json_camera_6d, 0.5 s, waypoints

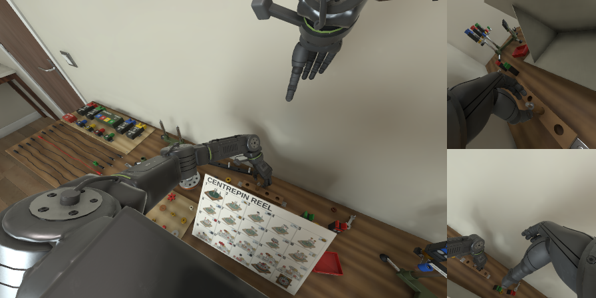R 147 -132 337, 0 64 77, 47 -68 57, 81, tips 13 -10 103, 18 89 104, 3 90 105, -11 90 102, -24 88 86. L 162 145 742, 0 65 76, -74 -51 44, 29, tips 12 -19 104, 20 -60 106, 5 -60 105, -8 -34 56, -18 -33 50. Base. Head 28 50. Camera 1584, 0 -64 -77
{"right": {"position": [0.147, -0.132, 0.337], "rotation": [-0.881, -0.363, 0.303, 0.473, -0.676, 0.565], "gripper": 0.081, "thumb": [0.013, -0.010, 0.103], "index": [0.018, 0.089, 0.104], "middle": [0.003, 0.090, 0.105], "ring": [-0.011, 0.090, 0.102], "little": [-0.024, 0.088, 0.086]}, "left": {"position": [0.162, 0.145, 0.742], "rotation": [-0.675, 0.564, -0.476, -0.738, -0.515, 0.437], "gripper": 0.029, "thumb": [0.012, -0.019, 0.104], "index": [0.020, -0.060, 0.106], "middle": [0.005, -0.060, 0.105], "ring": [-0.008, -0.034, 0.056], "little": [-0.018, -0.033, 0.050]}, "base": [0.000, 0.000, 0.000], "head": [0.493, 0.873]}

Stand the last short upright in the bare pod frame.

{"right": {"position": [0.147, -0.132, 0.337], "rotation": [-0.881, -0.363, 0.303, 0.473, -0.675, 0.566], "gripper": 0.081, "thumb": [0.013, -0.010, 0.103], "index": [0.018, 0.089, 0.104], "middle": [0.003, 0.090, 0.105], "ring": [-0.011, 0.090, 0.102], "little": [-0.024, 0.088, 0.086]}, "left": {"position": [0.163, 0.168, 0.769], "rotation": [-0.674, 0.565, -0.475, -0.739, -0.515, 0.435], "gripper": 0.029, "thumb": [0.012, -0.018, 0.104], "index": [0.020, -0.059, 0.106], "middle": [0.005, -0.060, 0.105], "ring": [-0.008, -0.033, 0.056], "little": [-0.018, -0.033, 0.049]}, "base": [0.000, 0.000, 0.000], "head": [0.494, 0.873]}
